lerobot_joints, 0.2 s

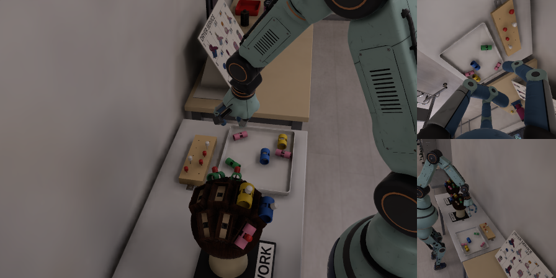R joints 37 18 119 -13 24 36, 363 -317 206, 13 -28 -95, 47 -83 31, 58, tips 0 28 102, 35 21 146, -36 20 146. Torso joints 307. Base. Camera 223 491 867, 21 -73 -65, -97 -23 -5
{"j1.pos": 36.6, "j2.pos": 17.5, "j3.pos": 119.0, "j4.pos": -13.1, "j5.pos": 23.8, "j6.pos": 35.9, "grip.pos": 41, "thumb_x.pos": 0.0, "thumb_y.pos": 28.4, "thumb_z.pos": 102.3, "index_x.pos": 35.3, "index_y.pos": 20.8, "index_z.pos": 146.2, "middle_x.pos": -35.7, "middle_y.pos": 20.3, "middle_z.pos": 146.5, "t1.pos": 307.4, "forward.pos": 0.0, "left.pos": 0.0, "turn_left.pos": 0.0}

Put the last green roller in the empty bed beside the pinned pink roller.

{"j1.pos": 36.9, "j2.pos": 17.8, "j3.pos": 118.9, "j4.pos": -12.0, "j5.pos": 23.5, "j6.pos": 35.2, "grip.pos": 41, "thumb_x.pos": 0.0, "thumb_y.pos": 28.7, "thumb_z.pos": 101.8, "index_x.pos": 34.7, "index_y.pos": 20.5, "index_z.pos": 146.2, "middle_x.pos": -35.7, "middle_y.pos": 20.4, "middle_z.pos": 146.5, "t1.pos": 307.4, "forward.pos": 0.0, "left.pos": -0.1, "turn_left.pos": 0.0}
